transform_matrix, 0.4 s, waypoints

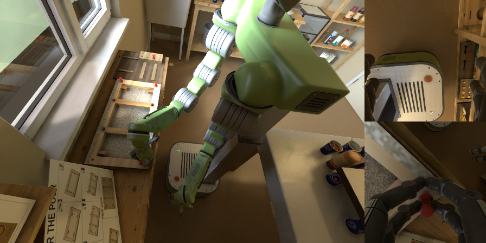R 371 212 854, -2 1 -100, -72 70 2, 0, tips 19 -6 146, 18 7 146, -18 14 147, -18 -11 147. L 148 349 572, 0 0 -100, 99 -11 0, 126, tips 18 74 147, 18 -74 147, -18 -74 147, -18 74 147. Base. Camera 279 508 1636, -9 -57 -82, -99 -5 14
right matrix: -0.697 -0.717 -0.020 0.371 -0.717 0.697 0.011 0.212 0.006 0.022 -1.000 0.854; gripper: 0.000; thumb: 0.019 -0.006 0.146; index: 0.018 0.007 0.146; middle: -0.018 0.014 0.147; ring: -0.018 -0.011 0.147
left matrix: 0.113 0.994 -0.001 0.148 0.994 -0.113 0.000 0.349 0.000 -0.001 -1.000 0.572; gripper: 0.126; thumb: 0.018 0.074 0.147; index: 0.018 -0.074 0.147; middle: -0.018 -0.074 0.147; ring: -0.018 0.074 0.147
base: 0.000 0.000 0.000

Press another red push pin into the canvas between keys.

right matrix: -0.698 -0.716 -0.020 0.371 -0.716 0.698 0.012 0.211 0.006 0.023 -1.000 0.845; thumb: 0.019 -0.003 0.145; index: 0.018 0.003 0.144; middle: -0.018 0.007 0.145; ring: -0.018 -0.005 0.144
left matrix: 0.126 0.992 0.000 0.148 0.992 -0.126 -0.001 0.348 -0.001 0.000 -1.000 0.572
